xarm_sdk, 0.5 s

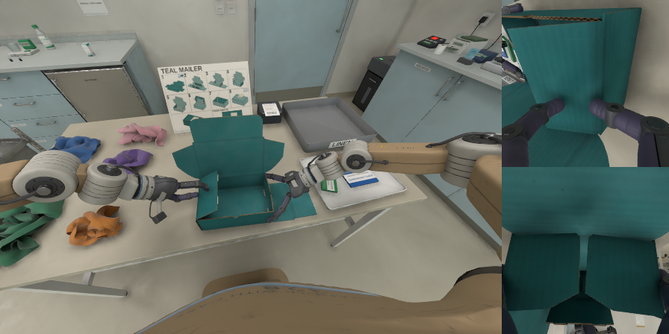R 374 -112 41, 3 79 -61, -100 4 0, 126, tips 0 -87 138, 0 81 141. L 394 102 100, 23 -64 -73, 5 76 -65, 26, tips 0 12 139, 0 -31 146. Base. Head -10 50. Camera 94 -12 560, 63 -11 -77, -17 -99 0
right.set_servo_cartesian([374.5, -111.9, 40.8, -179.8, 52.1, -92.1])
right.set_gripper_position(850)
right.move_thumb(0.0, -86.9, 137.6)
right.move_index(0.0, 80.7, 141.2)
left.set_servo_cartesian([394.4, 102.4, 100.4, -138.2, 12.2, -173.4])
left.set_gripper_position(178)
left.move_thumb(0.0, 12.2, 138.9)
left.move_index(0.0, -30.9, 146.2)
base.move(0.0, 0.0, 0.0)
head.move(-9.9, 50.1)

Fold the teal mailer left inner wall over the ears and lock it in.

right.set_servo_cartesian([375.6, -113.6, 39.4, -179.7, 52.2, -92.1])
right.move_thumb(0.0, -74.8, 143.7)
right.move_index(0.0, 63.3, 147.8)
left.set_servo_cartesian([396.6, 95.9, 92.7, -147.8, 15.9, -174.4])
left.set_gripper_position(504)
left.move_thumb(0.0, 61.9, 145.5)
left.move_index(0.0, -29.9, 146.4)
base.move(-0.1, -0.2, 0.0)
